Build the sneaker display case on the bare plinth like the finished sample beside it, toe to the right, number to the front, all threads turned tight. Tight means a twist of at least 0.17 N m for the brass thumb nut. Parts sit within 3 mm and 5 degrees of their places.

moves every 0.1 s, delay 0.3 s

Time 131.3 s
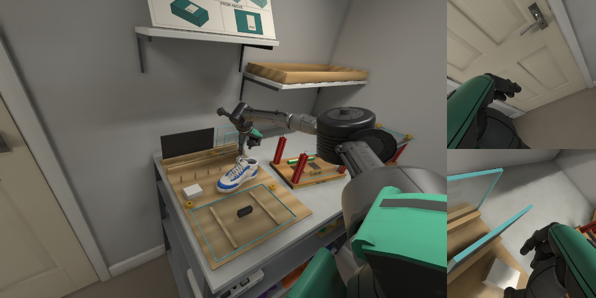C531 R534610423501600501565499576035t515513624i515581625m506544574r490540566l478539559e564542333 L384535253500600501566501425096t515512623i521394624m504394625r487393622l472396602e390543172 E458526

R502524497
R501519498
R500510500
R500504500
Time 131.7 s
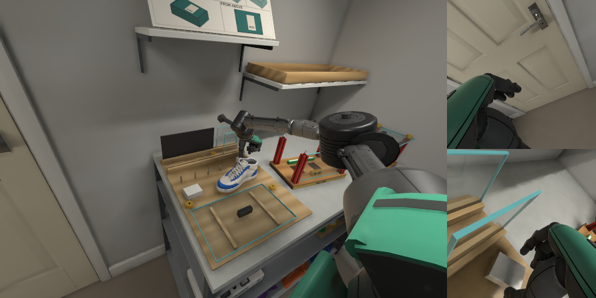C531 R534617422500600503563498578035t515513624i515581625m506544574r490540566l478539559e565544333 L384535253500600501566501425096t515512623i521394624m504394625r487393622l472396602e390543172 E458526

hold
hold
Rt500506500i500495500
hold
Ri500495500
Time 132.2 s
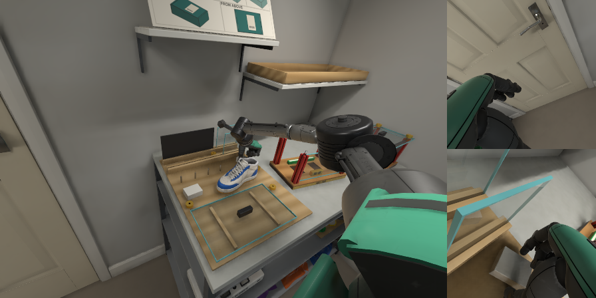C531 R535621422500600503563498578035t515513624i515581625m506544574r490540566l478539559e565546333 L384535253500600501567501425096t515512623i521394624m504394625r487393622l472396602e390543172 E458526

Rt500504500i500495500
Ri500495500
Rt500503500
Rt500503500i500496500
